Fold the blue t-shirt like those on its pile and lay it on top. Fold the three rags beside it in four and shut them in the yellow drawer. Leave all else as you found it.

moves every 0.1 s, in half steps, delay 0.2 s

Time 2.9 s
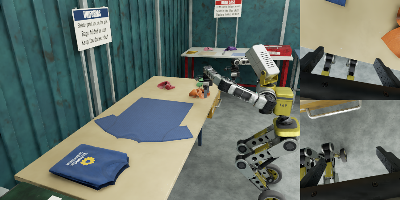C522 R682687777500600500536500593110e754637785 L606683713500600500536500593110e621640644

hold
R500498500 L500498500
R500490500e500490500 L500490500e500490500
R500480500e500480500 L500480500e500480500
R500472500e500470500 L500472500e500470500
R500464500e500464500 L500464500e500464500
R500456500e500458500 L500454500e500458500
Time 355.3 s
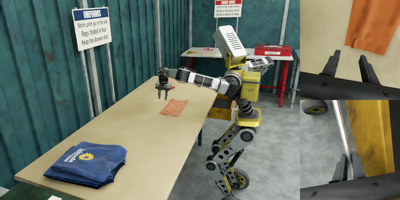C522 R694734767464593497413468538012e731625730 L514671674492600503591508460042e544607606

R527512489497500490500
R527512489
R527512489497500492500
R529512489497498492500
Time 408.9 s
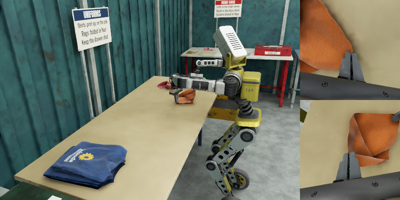C522 R586677738485593466403479484002e662634780 L545694713508599507425511434002e549629638

R480480498502510504500e486494499 L486468477506474503500
R480480498502508504500 L483468476506472503500
R480480498500508504500 L484468478504472504500
R478480498500510504500 L484468478504472504500
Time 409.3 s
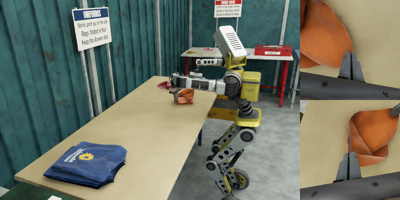C522 R582674738482593468403477489002e660632780 L542688709504599512436512424002e545624630

R478480500501510506500 L484466478504472504500e493474467
R480480500501508506500 L483468476506472503500e494468464
R480480498500508504500 L485468475504472504500e497472466
R480480498502508504500 L486468477504474504500
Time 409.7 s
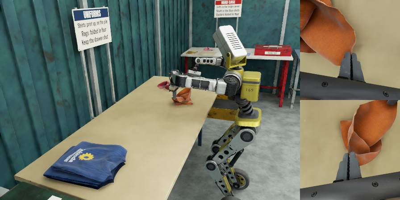C522 R578669738476592469404474495002e657632780 L538681704498599516453513413001e544619622

R482476498500508504500 L486466479508474501500
R484476498501508506500 L490466479512474499500
R482476498501508506500 L492466481512474497500
R482474498501508506500 L492466481512474495500
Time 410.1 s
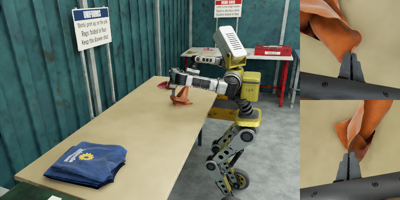C522 R574664738472592471404471501002e654631779 L535674699493598521471518406001e543615614

R484474498499508506500 L492466481512474495500
R484474498499508506500 L492466481512474495500
R484474498500508504500 L492466481512474495500
R484474498500508504500 L490466481512474495500
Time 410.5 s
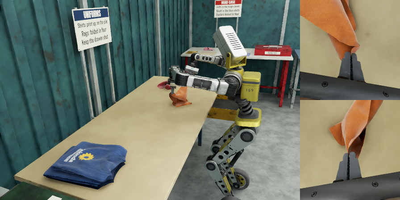C522 R570659737466590473406467506002e652629779 L534667695492596528491527404001e543613606

R484474498501508506500 L490466481512474497500e505484465
R484474498501508506500 L490466481512474497500e507482465
R484474498501508506500 L492466479510474497500
R482474498499508506500 L490466479512474495500
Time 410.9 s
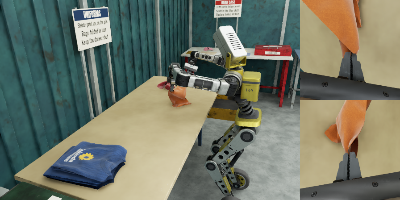C522 R566653737461589476408463512002e649628779 L532659690488593534510536407001e543610599

R482474498499508506500 L490466481512474495500
R484474498501508506500 L490466481512474497500
R484474500501508506500 L492466481512474497500
R484474500501508506500e490486497 L492464481512474495500
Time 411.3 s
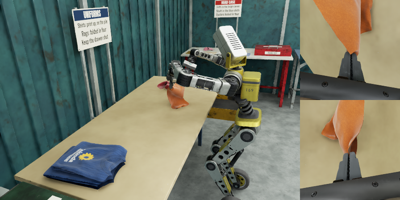C522 R563648736456587478410459517002e646626778 L530652686484591540529542414001e545608592

R484466498499508506500e487480495 L492458483514474495500
R484456498499508510500 L492450485516476494500
R484452498501508510500 L493448487518476494500
R484450498501508510500 L493446487518474494500
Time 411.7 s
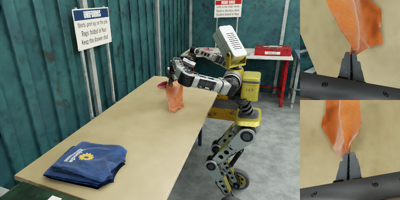C522 R559641736451585480413455523002e644623778 L528643682479587545546549426001e547606586

R484452498499508510500 L495448486516474494500e514482477
R486452497499508512500 L495448486516476494500e514482479
R486452497501508512500 L495448486518476494500e514486479
R484452498501508510500 L492448485518474494500
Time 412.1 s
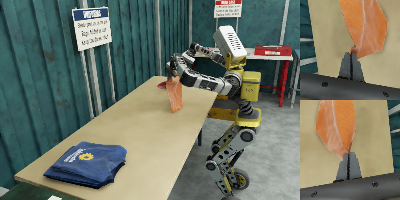C522 R556630735444581484419449528002e642619777 L527631679474582551561555443001e550603581

R484450498499508510500 L492446485518474494500
R486454497499506510500 L493450487516476494500
R490472499501504508500 L495470492510486497500
hold
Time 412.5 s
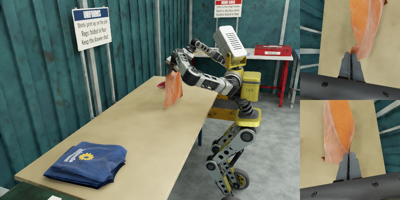C522 R552620735437576487424443532002e639615775 L525620676467576556572558463001e552600577

hold
hold
hold
L500500500
